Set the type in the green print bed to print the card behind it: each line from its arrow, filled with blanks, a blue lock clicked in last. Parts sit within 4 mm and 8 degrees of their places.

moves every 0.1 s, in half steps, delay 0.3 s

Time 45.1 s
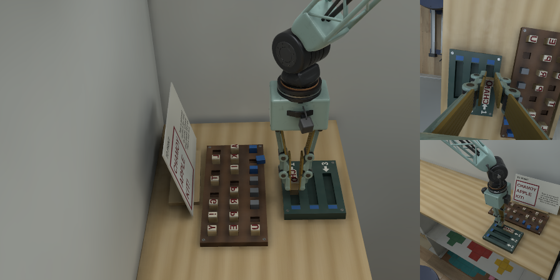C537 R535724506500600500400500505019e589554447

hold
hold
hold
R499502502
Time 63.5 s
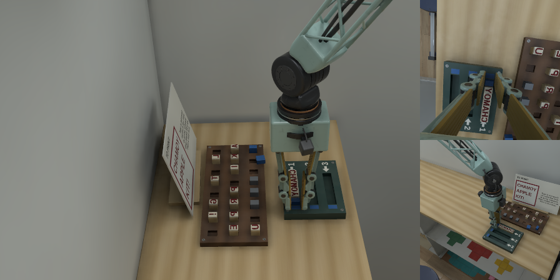C537 R535731499500600500400500505029e586555446

R498464501
R493464511
R485474525
R471488548
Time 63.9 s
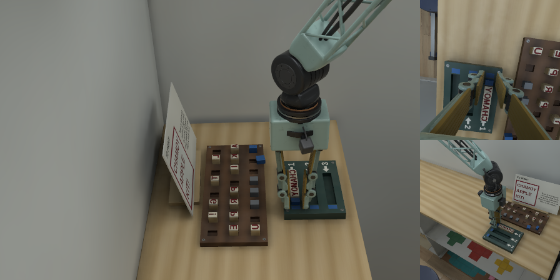C537 R535730499500600500400500505029e586554445

R458498568
R451504578
R448502582
R448502582
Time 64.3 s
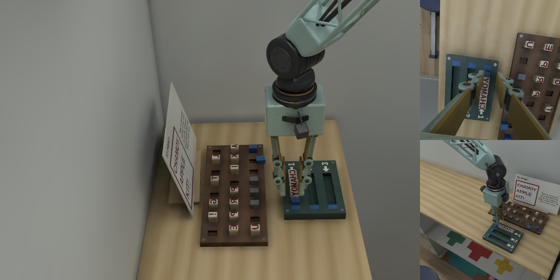C537 R530723506500600499400500505029e586556447

R447504583
R447504583
R447502583
R448504582
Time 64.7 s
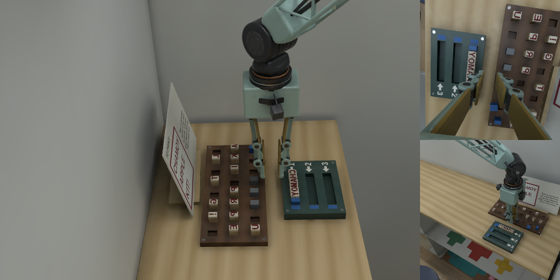C537 R521724521501600498400501505029e582565454

R450504582
R451506576
R461508564
R472512542
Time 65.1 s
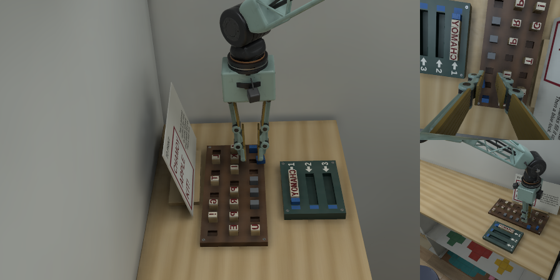C537 R509724540501600498400502505029e575583466

R486512523
R494508509
hold
hold
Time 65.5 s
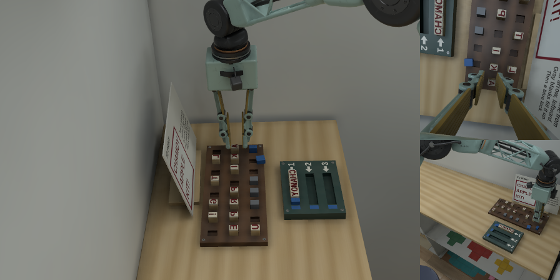C537 R502725552501600498400501505029e571594471

hold
R498516499
R498532499
R500532500
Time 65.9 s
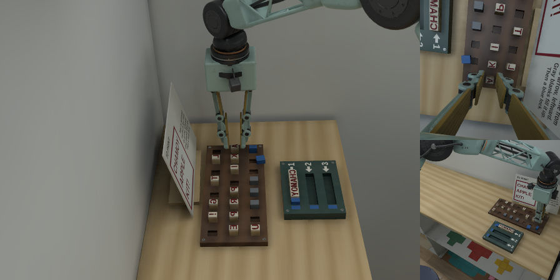C537 R501726552500600499400500505029e572594471

R500518500
R500504500
hold
hold
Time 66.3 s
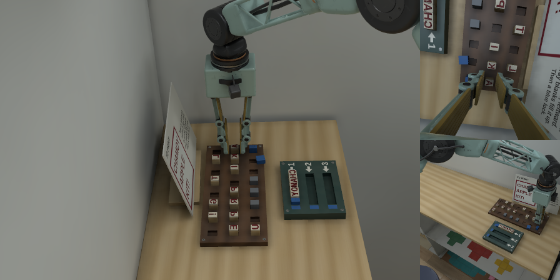C537 R501731552500600499400500505029e571596472

R500498500500500500482
hold
hold
hold
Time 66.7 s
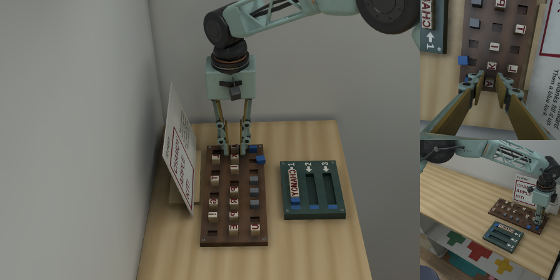C537 R501731552500600500400500505029e571596472

R500498500
R500486500
R502470501
R508462494
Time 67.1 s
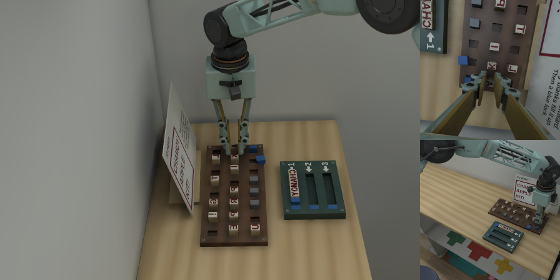C537 R501731552500600499400500505019e571596472

R520464487
R542472472
R562478458
R575488449
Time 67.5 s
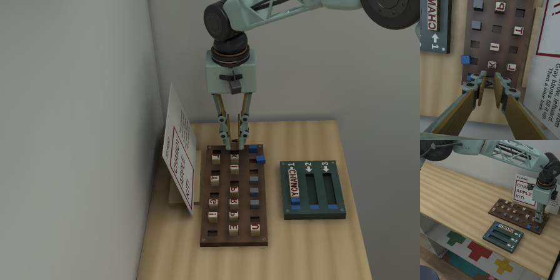C537 R502726552500600500400500505019e572593471

R580494446
R582498445
R584500445
R584500445
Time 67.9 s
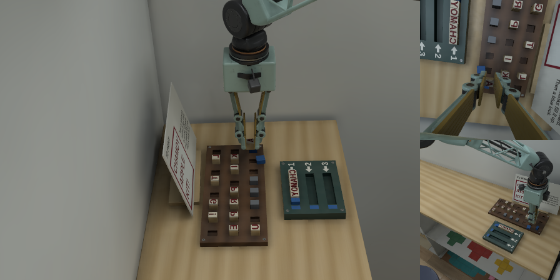C537 R515722543499600501400499505019e582574463

R582498445
R576498447497500497500
R568500453
R550506467
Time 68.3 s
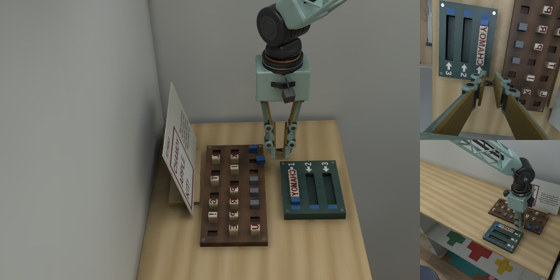C537 R533722531499600501400499505019e591561457

R527512482
R509522496
R502526501
R499520502
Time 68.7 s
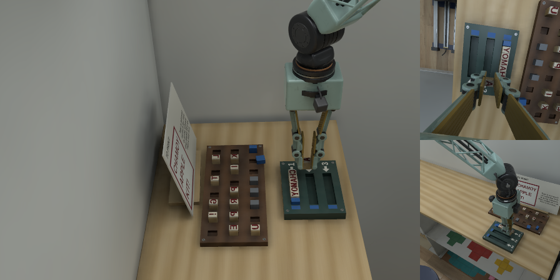C537 R546722522499600501400499505019e597555454

hold
hold
hold
R499502502
